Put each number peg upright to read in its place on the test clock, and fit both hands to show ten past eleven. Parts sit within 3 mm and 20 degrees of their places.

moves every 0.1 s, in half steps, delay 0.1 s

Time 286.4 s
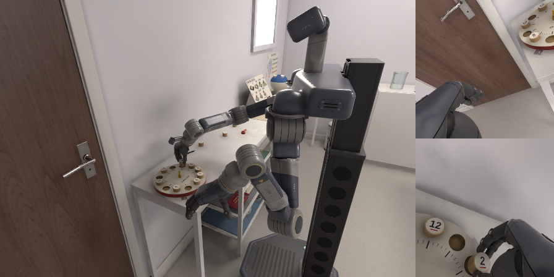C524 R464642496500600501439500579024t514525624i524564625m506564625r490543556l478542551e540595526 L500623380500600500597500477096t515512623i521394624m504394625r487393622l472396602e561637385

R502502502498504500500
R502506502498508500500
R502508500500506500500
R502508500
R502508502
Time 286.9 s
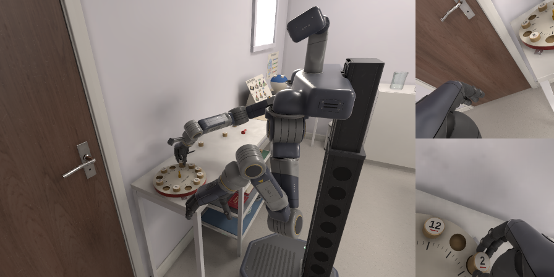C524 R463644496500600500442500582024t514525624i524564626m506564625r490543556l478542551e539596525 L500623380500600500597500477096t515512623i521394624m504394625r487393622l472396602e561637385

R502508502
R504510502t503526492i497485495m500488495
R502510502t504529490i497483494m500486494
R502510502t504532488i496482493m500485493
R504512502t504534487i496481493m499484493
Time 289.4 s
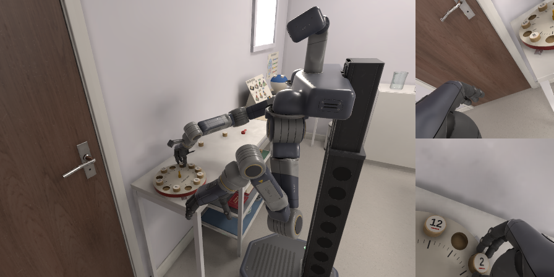C524 R464643496500600500442500582030t514522624i525566625m505567625r490543556l478542551e539596525 L500623380500600500597500477096t515512623i521394624m504394625r487393622l472396602e561637385

R515446528t500493500m501510500r500498506l501498505
R531456559t500496500r500499505l500499504
R544472583500502500500r500499503l501498504e536504578
R550488595t501501500r500498503l501499504e546510583
R552496596r500498504l501499504e556516578
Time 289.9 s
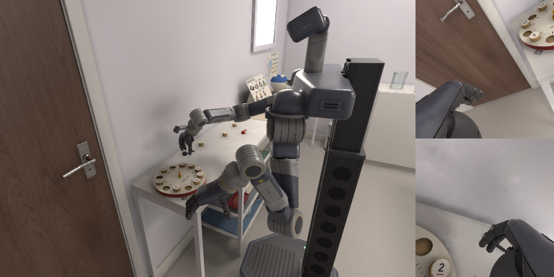C524 R471634510500600500443500582047t514515624i524577625m506577625r490541561l478539556e544595537 L500623380500600500597500477096t515512623i521394624m504394625r487393622l472396602e561637385

R552498596500502498500e561518569
R550498595e564516565
R552500595500502500500r500501501e568514560
R552500596r500501501e571512556
R550500597e572510550
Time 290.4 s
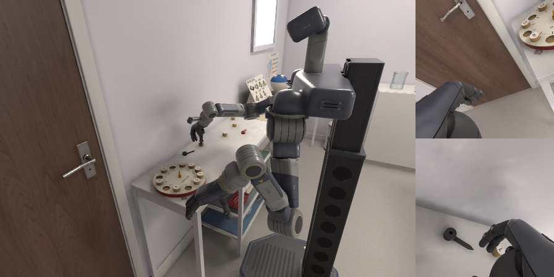C524 R484634537500600500444500583046t515516624i524577625m506577625r490540565l479539559e561600556 L500623380500600500597500477096t515512623i521394624m504394625r487393622l472396602e561637385

R550500597e573510542
R550498595500502500500e573506536
R552498595e574504531
R552500595500502500500e574504525
R550500595e571504520
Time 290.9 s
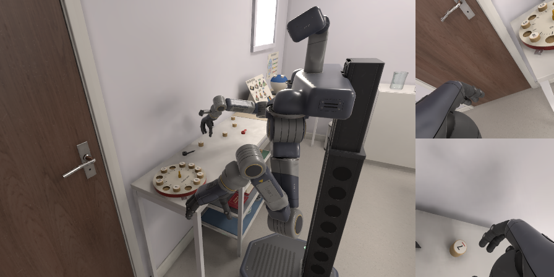C524 R498634563500600500445500583046t515516624i524577625m506577625r490540566l479539559e582602568 L500623381500600500597500477096t515512623i521394624m504394625r487393622l472396602e561637385

R550498595e566500516
R550498597500502500500e564498512
R550498597e559498509
R550498595e553496508
R551498593502502500500e549494506
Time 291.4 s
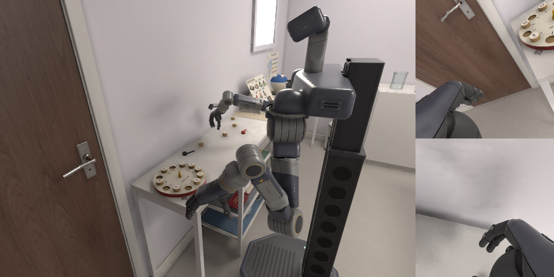C524 R512634592500600499446501584046t515516624i524577625m506577625r490540566l479539559e603602572 L500623381500600500597500477096t515512623i521394624m504394625r487393622l472396602e561637385

R552498595e543492503
R550498595500502500500e538492501
R550498595e532490502
R550500595e527488505
R550498595e521486506
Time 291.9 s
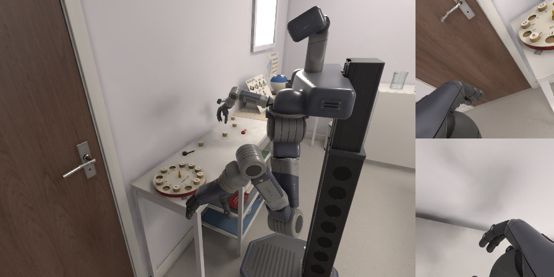C524 R525634616501600499447501585046t515516624i524577625m506577625r490540566l479539559e612600573 L500623381500600500597500477096t515512623i521394624m504394625r487393622l472396602e561637385

R551498593502502500500e515486504
R551498593e507482507
R549498593500502502500e501480508
R550498595500502502500e491478511
R549498593e483476512
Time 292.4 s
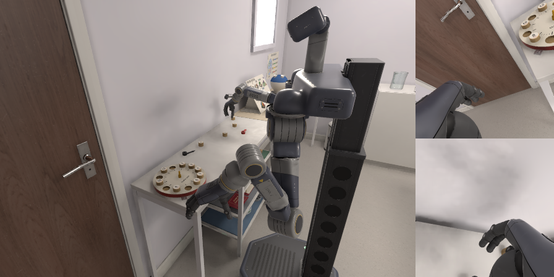C524 R538634643500600499448501585046t515516624i524577625m506577625r490540566l479539559e615595575 L500623381500600500597500477096t515512623i521394624m504394625r487393622l472396602e561637385

R549500591502502500500e473472513
R546504585
R539508574502502500500
R529514553
R518518534
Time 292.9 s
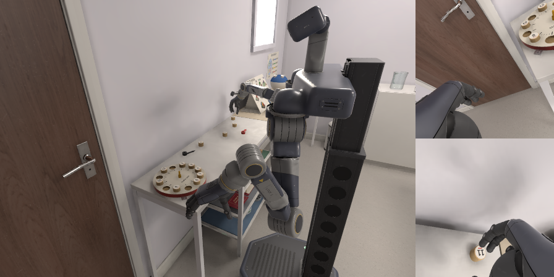C524 R550635666500600499449501586046t515516624i524577625m506577625r490540566l479539559e607588578 L500623381500600500597500477096t515512623i521394624m504394625r487393622l472396602e561637385

R510512515
hold
R502498498
hold
R500502498
R499514494
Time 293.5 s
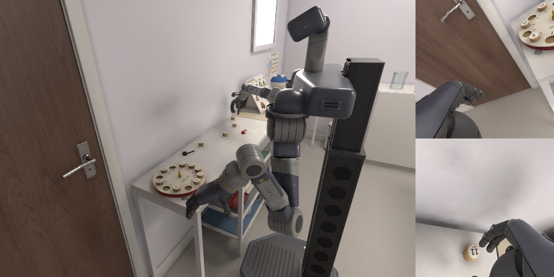C524 R552638669501600500449500586046t515516624i524577625m506577625r490540566l479539559e602586579 L500623381500600500597500477096t515512623i521394624m504394625r487393622l472396602e561637385

R499528492
R502534496
R500532496
R500520496
R502508498
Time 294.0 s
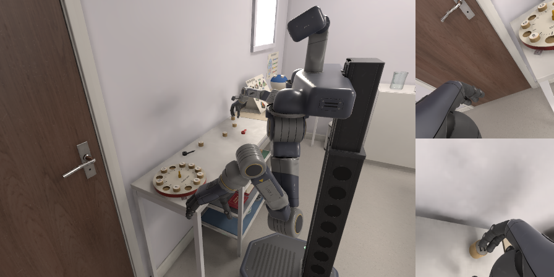C524 R551645668501600500449501586046t515516624i524577625m506577625r490540566l479539559e601589578 L500623381500600500597500477096t515512623i521394624m504394625r487393622l472396602e561637385

R509506495i499500500
R515506490
R522506485
R528506483
R530506482
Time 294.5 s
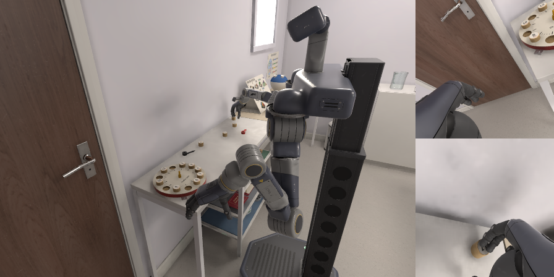C524 R553645667500600501449499586047t515516624i524579625m506577625r490540566l479539559e605591577 L500623381500600500597500477096t515512623i521394624m504394625r487393622l472396602e561637385

R530506480
R530506480e539510493
R530506480i500498501
R532506482i500497501
R532506482
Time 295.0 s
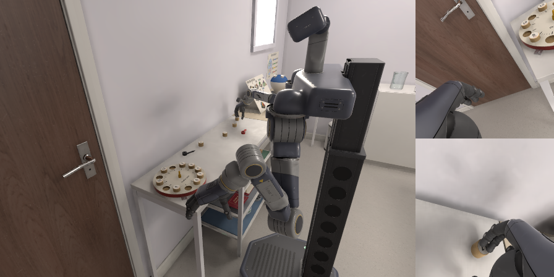C524 R560645663500600501449499586047t515516624i524579625m506577625r490540566l479539559e616595575 L500623381500600500597500477096t515512623i521394624m504394625r487393622l472396602e561637385

R532506480
R530508480i499496499
R530508480
R530508480i499496499
R524506485i500497500
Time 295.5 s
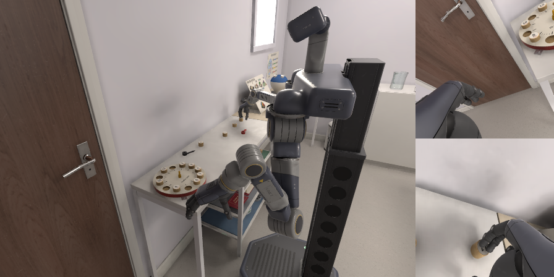C524 R567645659500600501449499586046t515516624i524577625m506577625r490540566l479539559e624599572 L500623381500600500597500477096t515512623i521394624m504394625r487393622l472396602e561637385

R519504490
R513498492
R507490495i500499500
R504480498498502500500
R500472498500506500500i500502500
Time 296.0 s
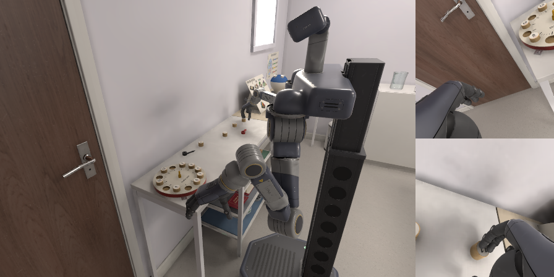C524 R571645657500600500449500586045t515516624i524575625m506577625r490540566l479539559e627600570 L500623381500600500597500477096t515512623i521394624m504394625r487393622l472396602e561637385

R498480500500516500500
R498492502500524500500i500502500
R497498504500530500500e493492507
R497498506500534500500
R497496506502536500500
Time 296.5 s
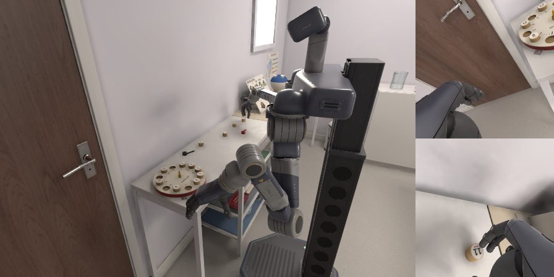C524 R570642658500600500465500594046t515516624i524577625m506577625r490540566l479539559e627598571 L500623381500600500597500477096t515512623i521394624m504394625r487393622l472396602e561637385

R497498504502536500500
R497498504500534500500
R499498506500536500500
R497498506500536500500
R495498505500536500500
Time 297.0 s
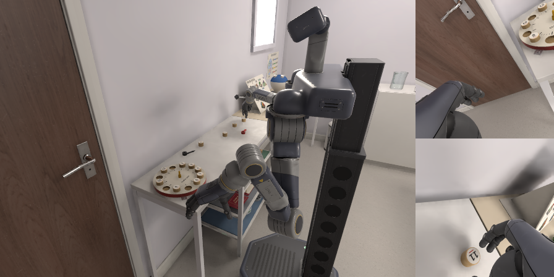C524 R569641660500600500498500600046t515516624i524577625m506577625r490540566l479539559e621597573 L500623381500600500597500477096t515512623i521394624m504394625r487393622l472396602e561637385

R497498504500536500500
R497498504500534500500e465480512
R497498504500534500500
R497496506500536498500
R497498506500536498500
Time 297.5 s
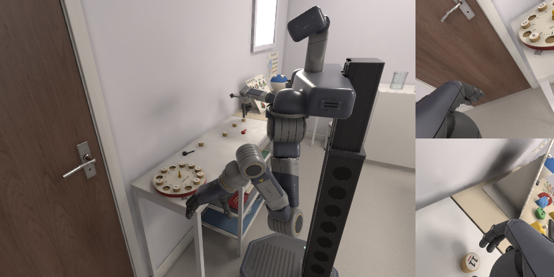C524 R568641662500600500531500595046t515516624i524577625m506577625r490540566l479539559e611593576 L500623381499600500597500477096t515512623i521394624m504394625r487393622l472396602e561637385

R497498504500534500500
R498498502500528500500
R498496502502520500500
R500498500
R502498498500502500500
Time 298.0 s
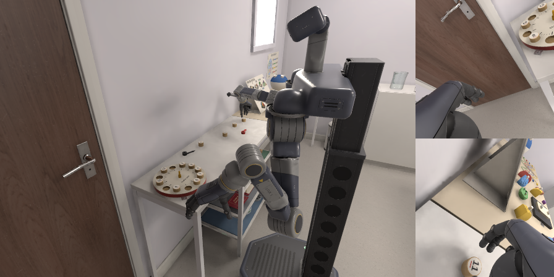C524 R567641664500600500557500582046t515516624i524577625m506577625r490540566l479539559e599589578 L500623381500600500597500477096t515512623i521394624m504394625r487393622l472396602e561637385

hold
R502498498
R502500498t500504500i500496500m500497500
R503514496t500505500i500495500m500496500
R505526493i500495500
R503530494t500504500i500495500m500496501
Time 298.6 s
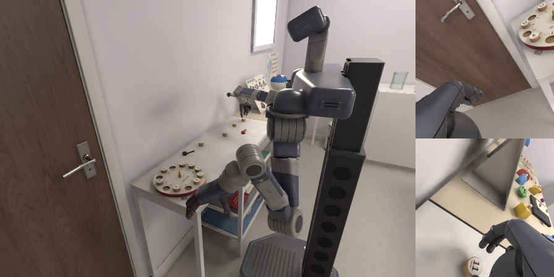C524 R567643663500600500557500582041t515519624i524574625m506575625r490540566l479539559e599589577 L500623381500600500597500477096t515512623i521394624m504394625r487393622l472396602e561637385

R502528496t500504500i500495500m500496501
R500518498i500495500m501496500
R502508498t500504500i500495500m501495500
Rt500504500i500495500m500494500
Rt500499500i500499500
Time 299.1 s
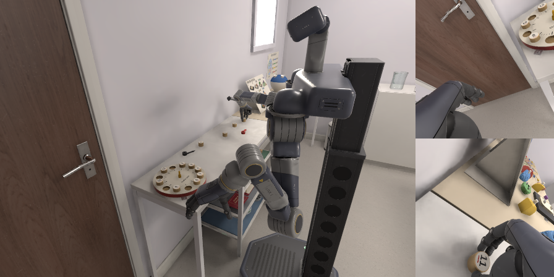C524 R567649663500600500557500582029t515524624i524567625m507569625r490540566l479539559e598592577 L500623381500600500597500477096t515512623i521394624m504394625r487393622l472396602e561637385

Rm500494500
R500496498t500508499i499496499m500497499
R500484498t502524494i499489497m500492496r500501498l500501498
R500468498t502529491i498487496m499491495r500500497l501500497
R499452494500498500500m499490495
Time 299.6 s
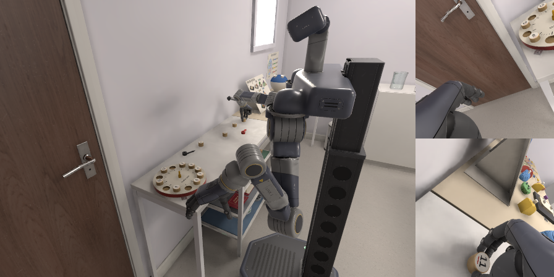C524 R567648663500600500557500582025t515525625i524565625m506565626r490540565l479539559e599592577 L500623381500600500597500477096t515512623i521394624m504394625r487393622l472396602e561637385

R494442485500494500500t502526491i498485495m499488495r500500497l501500498
R480444466500484500500t503526491r500500497l501500498e539496503
R466454448500472500500t503527491i498484495m500487495l500500498
R458470435500466500500t504530489i497482494m500486494r500500497l500500498
R453484429500464500500t504533487i496481493m500485493l500500498
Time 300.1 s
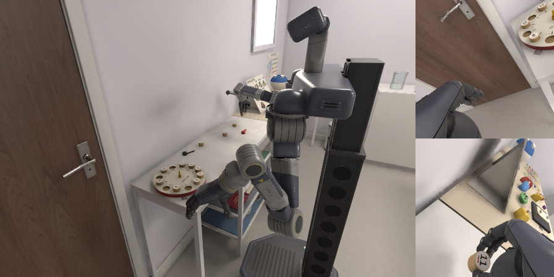C524 R563635656500600500547500588023t515527624i525565625m505565625r490540561l479539555e607591577 L500623381500600500597500477096t515512623i521394624m504394625r487393622l472396602e561637385

R453494429498462500500t504534486i496480493m500484493r500501497l500501498
R453498429498462500500l500501498e525518489
R453498429498462500500r500501498e521514491
R451498429500462500500e513514492
R453498429500464500500r500501499l500501499e509516491
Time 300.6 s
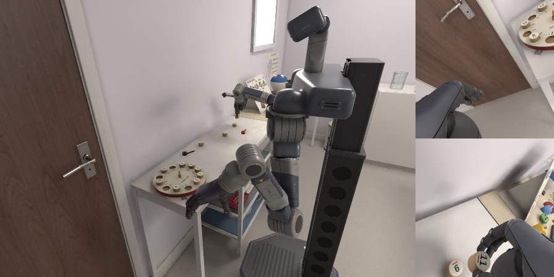C524 R550633637501600500513500599023t515527624i524565626m506565625r490541557l479540552e615597574 L500623381500600500597500477096t515512623i521394624m504394625r487393622l472396602e561637385

R453498429498464502500e507514491
R453500431498462502500e503512494
R453500431500462500500r499501499e500510496
R453498429500462500500e496508497
R453498429500462500500e494506499
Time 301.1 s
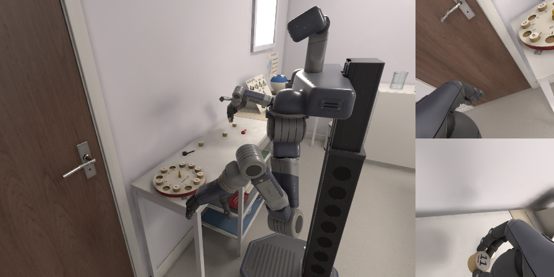C524 R535633616500600500475500597023t515527624i524565626m506565625r490542556l478541551e617601572 L500623381500600500597500477096t515512623i521394624m504394625r487393622l472396602e561637385

R453498431498464500500e490504499
R453498431498464500500e488504499
R453500431500462500500e486502500
R453500429500462500500e484502502
R453498429498464502500e480500502
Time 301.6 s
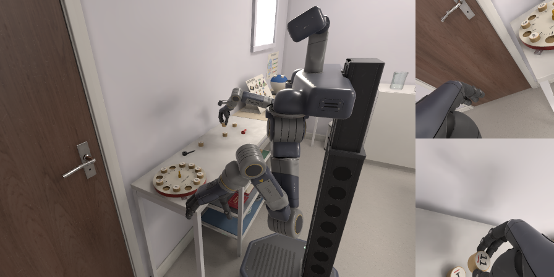C524 R523633599501600500445500584023t515527624i524565626m506565625r489542556l478541551e614602572 L500623381500600500597500477096t515512623i521394624m504394625r487393622l472396602e561637385

R453498431498464502500
R453498431500462500500
R453500429500462500500
R453498431500464500500e468494504
R453498431500464500500e468490506
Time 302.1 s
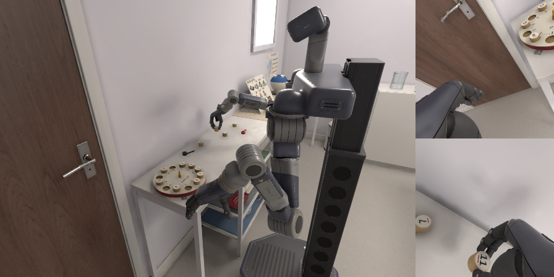C524 R510633580500600500419500559023t515527624i524565626m506565625r489542556l478541551e607602573 L500623381500600500597500477096t515512623i521394624m504394625r487393622l472396602e561637385

R453498431500462502500e462492503
R453498431498462500500e460494501
R453498431498464500500e456492499
R453498431500464502500e453490498
R455500431500462502500
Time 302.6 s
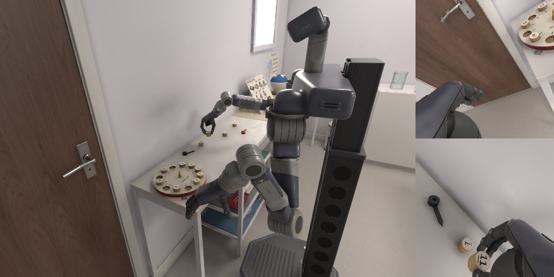C524 R495633559501600500403501524023t515527624i524565626m506565625r489542556l478541551e593599573 L500623381500600500597500477096t515512623i521394624m504394625r487393622l472396602e561637385

R455498431500462500500
R453498431500464500500
R453498431498464502500
R455498431498462502500e444486485
R455498431500462500500t505534486i497479492r500501500
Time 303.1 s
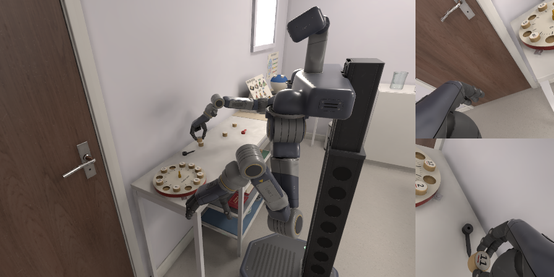C524 R484633542500600500400500492023t515527624i524565626m506565625r489542556l478541551e582597570 L500623381500600500597500477096t515512623i521394624m504394625r487393622l472396602e561637385

R453498431500464500500
R453500429500464502500
R455498431500464502500
R455498431500462500500
R453498431498462500500e436482453
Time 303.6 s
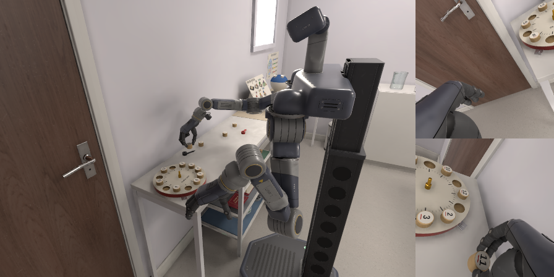C524 R470633523500600500409501458023t515527624i524565626m506565625r490543556l478541551e565594563 L500623381500600500597500477096t515512623i521394624m504394625r487393622l472396602e561637385

R456500433498464502500e438480451
R458498439500466502500
R465498444500470502500
R473498457500476502500
R483500472500484500500
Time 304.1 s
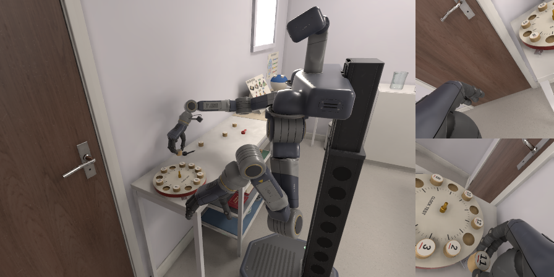C524 R458633505500600500428500430023t515527624i524565626m506565625r490543556l478541551e548589548 L500623380500600500597500477096t515512623i521394624m504394625r487393622l472396602e561637385

R492498487500492500500i496478492m500485494
R500498496
hold
hold
hold
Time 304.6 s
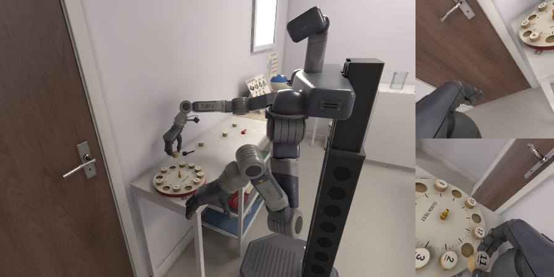C524 R455633501500600500434500425023t515527624i523566626m506565625r490543556l478541551e544588543 L500623380500600500597500477096t515512623i521394624m504394625r487393622l472396602e561637385

hold
R502498502
R502498504
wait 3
B500504500
B501515500
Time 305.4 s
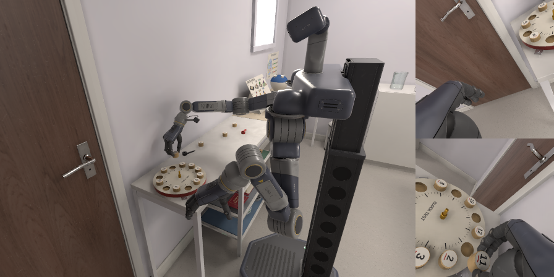C524 R455633501500600500434500425023t515527624i523566626m506565625r490543556l478541551e544588543 L500623380500600500597500477096t515512623i521394624m504394625r487393622l472396602e561637385

B502529501
B504542501
B504550502
B504551502
B504546501
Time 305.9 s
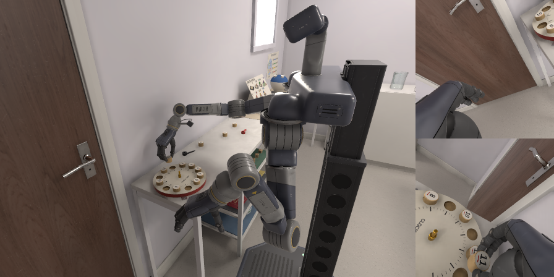C524 R445633483500600500434500425023t515527624i523566626m506565625r490543556l478541551e532588523 L490623362500600500597500477096t515512623i521394624m504394625r487393622l472396602e550637365

B503536501
B501522501
hold
Rt503534487
hold
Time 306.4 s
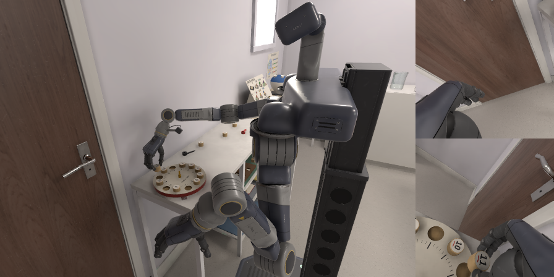C524 R438633471500600500434501425023t515527624i523566626m506565625r490543556l478541551e527588514 L484623350500600500597500478096t515512623i521394624m504394625r487393622l472396602e545637355

hold
hold
hold
hold
hold
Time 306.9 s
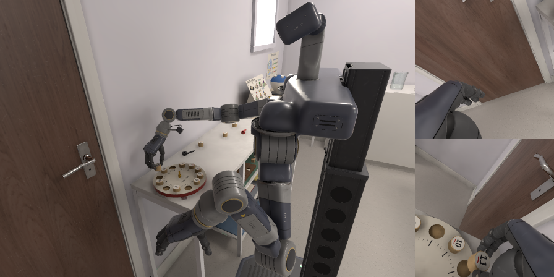C524 R438633471500600500434500425023t515526624i523565626m506564625r490543556l478541551e527588514 L484623350500600500597500478096t515512623i521394624m504394625r487393622l472396602e545637355

hold
hold
R502516502
R504534502
R504542503
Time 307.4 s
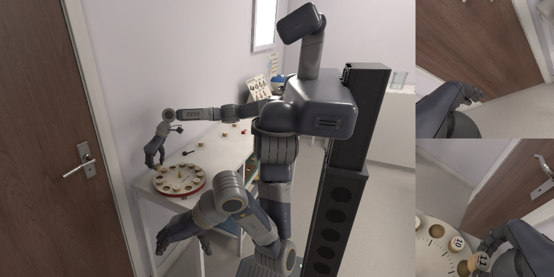C524 R438634472500600500434500425023t515526624i523565626m506564625r490543556l478541551e527589514 L484623351500600500597500478096t515512623i521394624m504394625r487393622l472396602e545637355

R504540503
R504524502
hold
R502498502500500502500
hold
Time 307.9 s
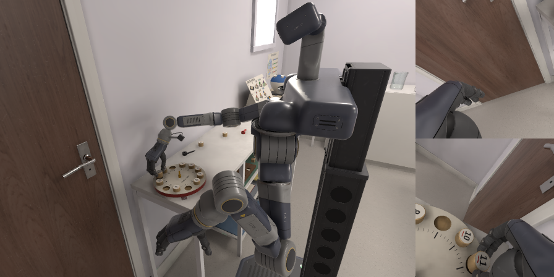C524 R439643472500600500434500425023t515526624i523565626m506564625r490543556l478541551e528593513 L484623351500600500597500478096t515512623i521394624m504394625r487393622l472396602e545637355

R502498502500502500500
R500502500498506498500
R500506500496510497500
R502510500496508497500
R502510502
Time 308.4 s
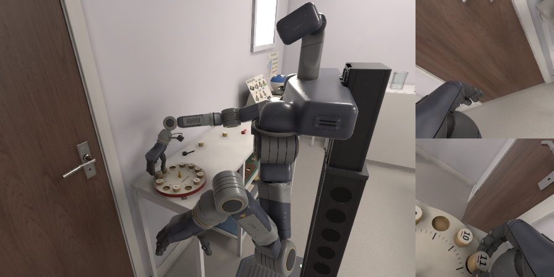C524 R438643472501600499431500427023t515526624i523565626m506564625r490543556l478541551e528593512 L484623351500600500597500478096t515512623i521394624m504394625r487393622l472396602e545637355

R502510502
R502510502
R504510502
R504510502
R502512502
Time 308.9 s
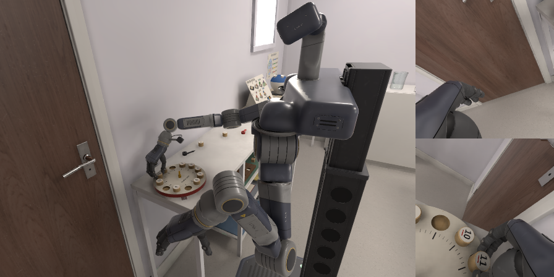C524 R438646472502600497430499428023t515526624i523565626m506564625r490543556l478541551e529594512 L484623351500600500597500478096t515512623i521394624m504394625r487393622l472396602e545637355

R502514502
R504514502
R504516502
R504518502
R504520502502500500500
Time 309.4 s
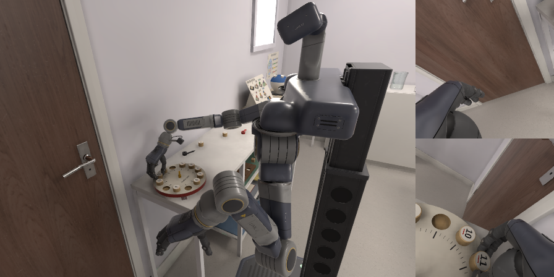C524 R438647472502600497430499429023t515526624i523565625m506564625r490543556l478541551e529595511 L484623351500600500597500478096t515512623i521394624m504394625r487393622l472396602e545637356

R504522502
R504526502t504535486m499487495
R504528502i498481494m499484493
R500500502500500500500
R502500502
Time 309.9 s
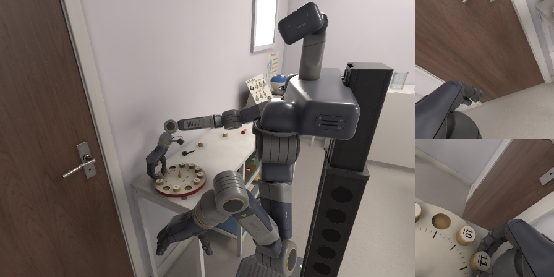C524 R438647472501600497430499429023t514526624i523565625m506564625r490543556l478541551e529595511 L484623351499600500597501478096t515512623i521394624m504394625r487393622l472396602e545637356

R502502500500500500500
hold
hold
hold
R504500502502500498500t502526492i498487496m500489496
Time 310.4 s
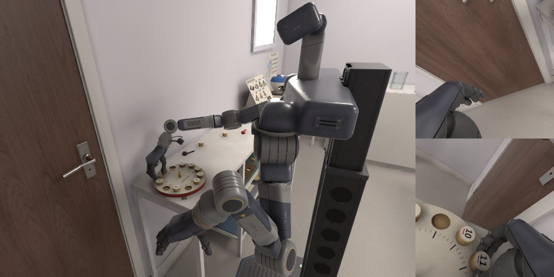C524 R438647472501600498430499429023t515526624i524565626m506564625r490543556l478541551e529595511 L484623351500600500597500478096t515512623i521394624m504394625r487393622l472396602e545637355

Rt501508498i499496499m500497499
R504498502500500498500t500499500i500501500m500501500
R504496502t500498500i500502500m500502500
R504484500502500500500t500497500i500503500m500503500
R504468502502500502500t500496500i500504500m500504500
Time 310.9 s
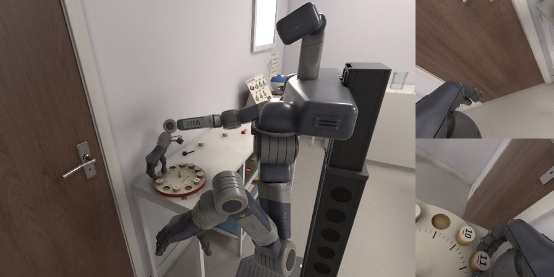C524 R438647472502600498430500429027t515524625i525567626m506566625r490543556l478541551e529595511 L484623351500600500597500478096t515512623i521394624m504394625r487393622l472396602e545637355

R507452511t500490499i499511499m500512499r500500503l501498503
R515446524502498502500t500493500i499509499m500510500r500499504l501498505
R530456551502498502500r501496505l500499504
R544472577500498502500r500498505l500500502e541498557
R549486589t500501500m501500500r500500504l500500502
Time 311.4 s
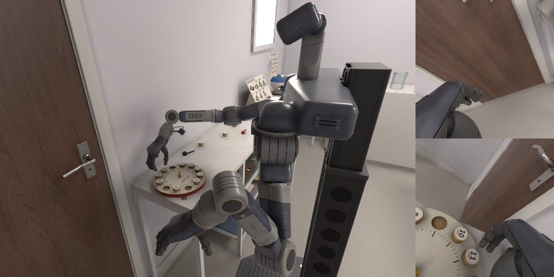C524 R442636478501600500430501428047t515516624i524577625m506577625r490542560l479539555e531592518 L484623350500600500597500478096t515512623i521394624m504394625r487393622l472396602e545637355

R549492591500498500500r500501504
R549498589500498500500r500500502
R549498589500498500500r500500502l500500502e547506539
R549498589r500499501e545502537
R549498591500498498500e542500531
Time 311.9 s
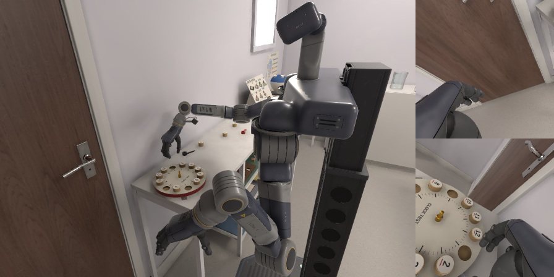C524 R454634502500600500432500427046t515516624i524578625m507578625r490541565l478539557e546595531 L484623351500600500597500478096t515512623i521394624m504394625r487393622l472396602e545637356

R551500589500496498500l501500501e539500525
R549498589e537496524
R549498589500498500500
R549498591
R549500589500498500500
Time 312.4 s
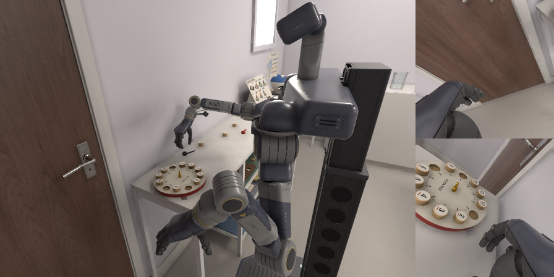C524 R469633530500600500433500425046t515516624i524578625m507578625r490540566l479539559e559595540 L484623351500600500597500478096t515512623i521394624m504394625r487393622l472396602e545637355

R549500589
R549502589502496500500e518482516
R547504587e512478515
R544512577e505482511
R538522564
